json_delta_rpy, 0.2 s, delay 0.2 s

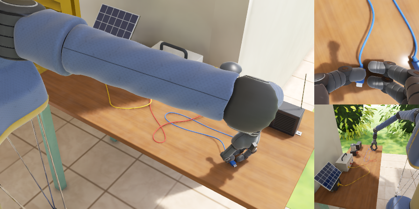R 607 -637 13, 3 24 -97, 92 -40 -7, 3, tips 0 -13 158, 15 12 160, -15 12 160. Base. Camera -352 -986 1068, 62 47 -63, 61 -79 2

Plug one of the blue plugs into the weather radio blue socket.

{"arm": {"position": {"x": -11.2, "y": 2.5, "z": -3.0}, "rotation": {"roll": -0.1, "pitch": 3.6, "yaw": 0.5}, "grip": 0.11, "thumb": {"thumb_x": 0.0, "thumb_y": -8.1, "thumb_z": 0.0}, "index": {"index_x": 0.0, "index_y": 5.7, "index_z": -0.2}, "middle": {"middle_x": 0.0, "middle_y": 5.7, "middle_z": -0.2}}}
